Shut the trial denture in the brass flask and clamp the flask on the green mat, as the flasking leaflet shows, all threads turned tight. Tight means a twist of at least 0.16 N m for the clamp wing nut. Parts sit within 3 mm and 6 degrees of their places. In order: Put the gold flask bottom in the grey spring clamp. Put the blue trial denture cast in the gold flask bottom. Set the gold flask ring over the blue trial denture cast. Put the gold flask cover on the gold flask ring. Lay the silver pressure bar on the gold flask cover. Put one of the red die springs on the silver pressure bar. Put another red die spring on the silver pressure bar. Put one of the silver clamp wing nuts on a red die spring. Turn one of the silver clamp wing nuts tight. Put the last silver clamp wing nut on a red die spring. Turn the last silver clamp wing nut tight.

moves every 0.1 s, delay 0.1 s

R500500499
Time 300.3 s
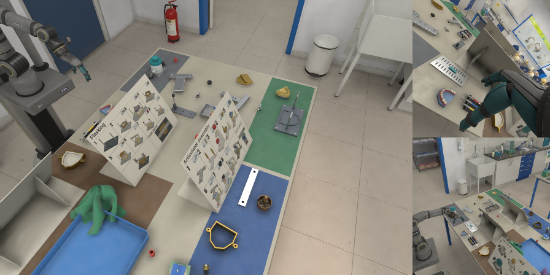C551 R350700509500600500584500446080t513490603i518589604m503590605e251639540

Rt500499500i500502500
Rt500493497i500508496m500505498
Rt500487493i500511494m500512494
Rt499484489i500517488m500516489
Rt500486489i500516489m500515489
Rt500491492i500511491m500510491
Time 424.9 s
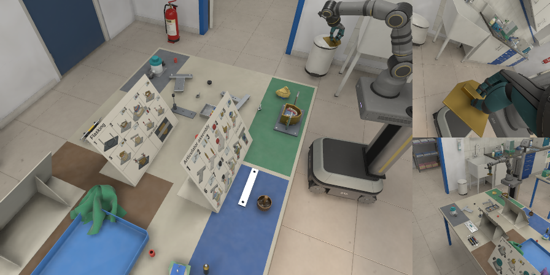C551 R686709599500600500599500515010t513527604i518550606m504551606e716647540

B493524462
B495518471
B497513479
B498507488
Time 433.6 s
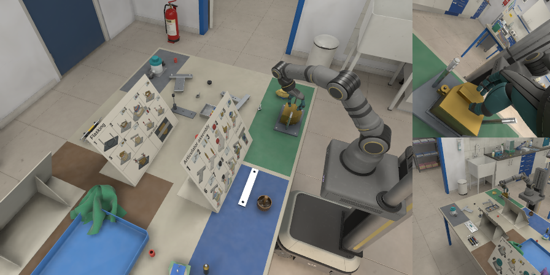C551 R608731487499600497590499456028t513519605i518560605m504560606e624658436

R501470500
R500480500
R500491500
hold
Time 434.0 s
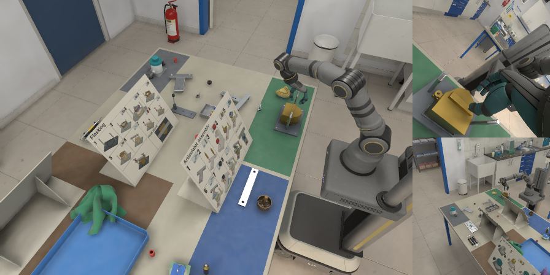C551 R608722487499600497590499456028t513519605i518560605m504560606e626656435

hold
hold
R495498496500495500500t500494500i500505501m500506500
R490497491500490500500t500491500i500509501m500509500
R484495485500483500500
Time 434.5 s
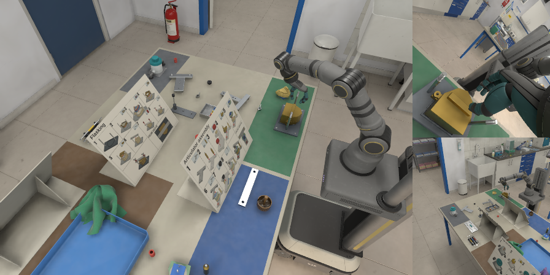C551 R608721487499600497591499458034t513516605i518563606m504563606e626656434

R482494481500479500500
R480493478500476500500
R480492477500476500500
R480492477500475500500
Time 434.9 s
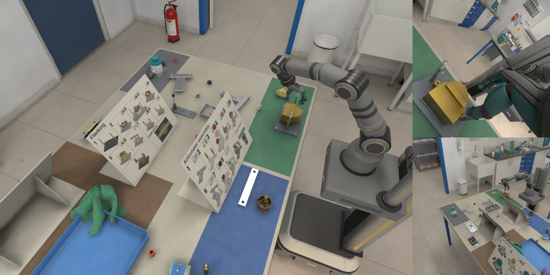C551 R602719481500600497598499479046t513510605i518569606m504569606e627653428

R481492476500475500500
R482492476500475500500
R482492475500475500500
R483493475500476500500
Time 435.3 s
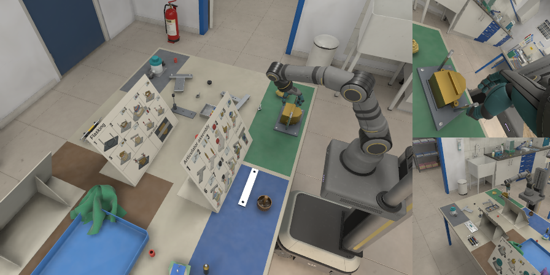C551 R596717473501600497600499507046t513510605i518569606m504569606e629650423

R484493475500476500500
R484493474500476500500
R485492474500475500500
R486492474500475500500
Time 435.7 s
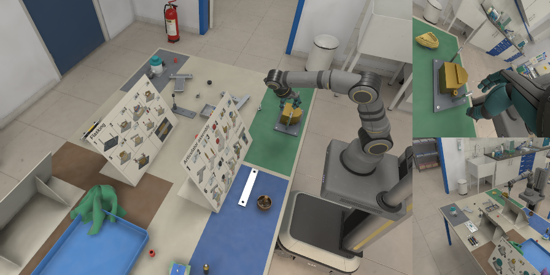C551 R591715465502600498594499533046t513510605i518569606m504569606e633647418

R487492474501475500500
R488493473501475500500
R488493473500475500500
R489492473500475500500
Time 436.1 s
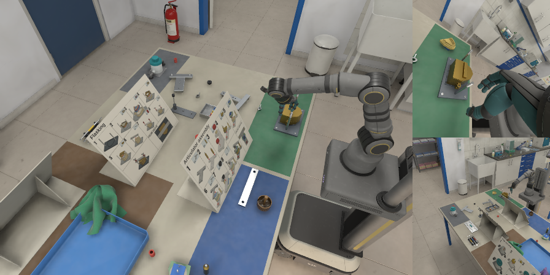C551 R586712456502600499581499558046t513510605i518569606m504569606e638644414

R490492473500476501500
R490494474500476500500
R488496474500476501500
R485499476500475500500
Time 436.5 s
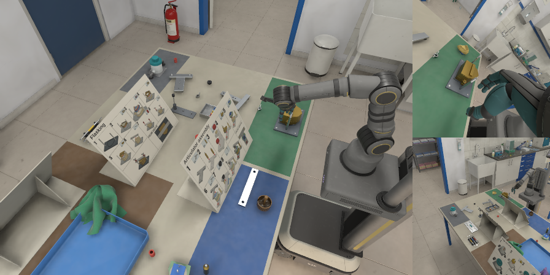C551 R583710448502600500563499578046t513510605i518569606m504569606e643642412

R481502477500475500500
R479506479499475500500
R477508480499475500500
R476510480499475501500
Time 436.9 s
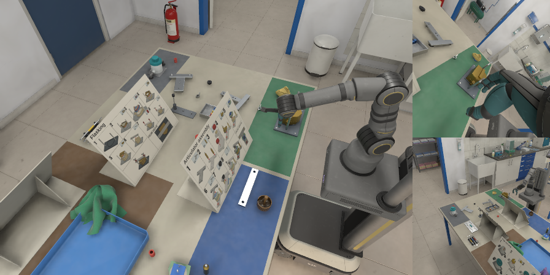C551 R577711440502600500539499592046t513510605i518569606m504569606e644642411

R476510479500475501500
R476510478500475501500
R476510478500476501500
R477510476500476501500
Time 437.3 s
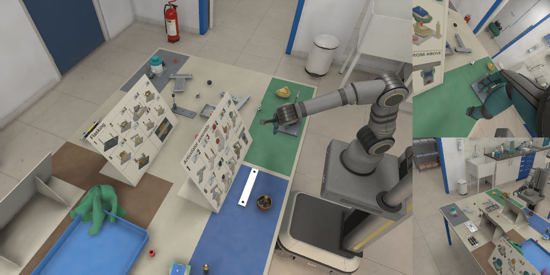C551 R569714433502600500512499599046t513510605i518569606m504569606e642643409

R477510476500476500500
R478510474500475500500
R479510474500475500500
R479510473499475501500
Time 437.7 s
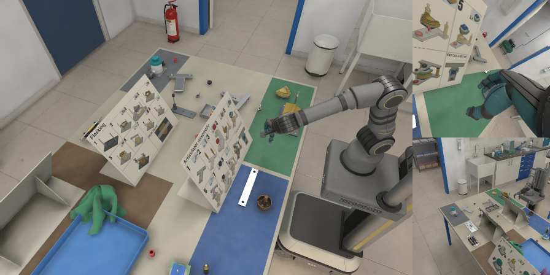C551 R562718425502600501485499599046t513510605i518569606m504569606e641643408

R480510472499475501500
R481510471499475501500
R481510470500475501500
R482510469500475500500
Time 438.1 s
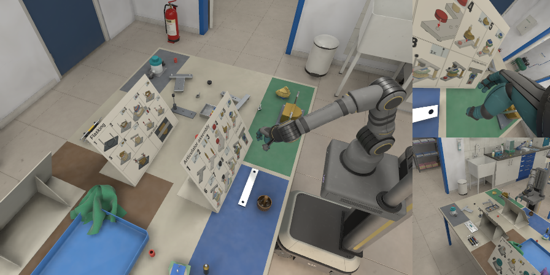C551 R556721416501600501459500591046t513510605i518569606m504569606e640644407

R483510469500475500500
R483509468499475500500
R484510467499475501500
R485510466499475501500
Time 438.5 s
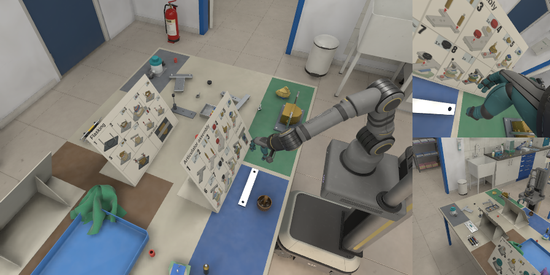C551 R550724405501600501435500576046t513510605i518569606m504569606e638645405

R486510466499475501500
R487511467499476500500
R489514469499477500500
R492519476499481500500
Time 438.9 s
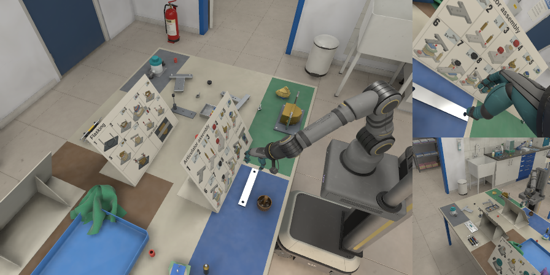C551 R545728394500600500417500556046t513510605i518569606m504569606e635646404

R495525485500485500500
R497529493500490500500
R499529497
R500521500
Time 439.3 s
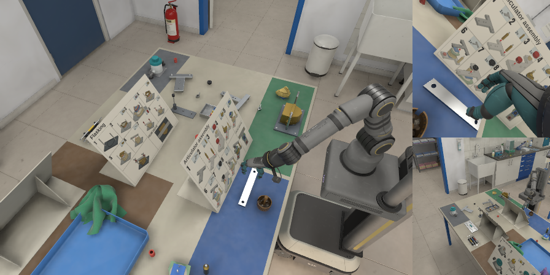C551 R544736389500600501409500542046t513510605i518569606m504569606e631648403

hold
hold
hold
R500500501
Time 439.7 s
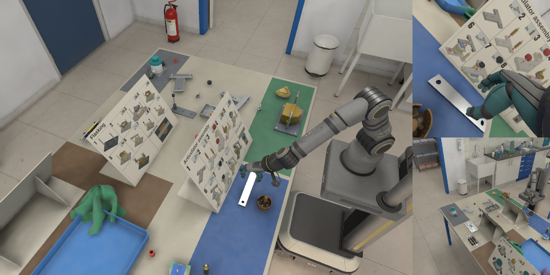C551 R544740389500600500409500541046t513510605i518569606m504569606e630649402

hold
R500506501
R500516500499500501500
R500525500
R499529500
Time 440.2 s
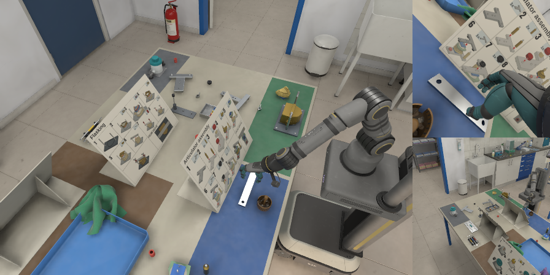C551 R544743389500600500409500541046t513510605i518569606m504569606e629650401

R500528500
R500524501
R500520501
R500515501
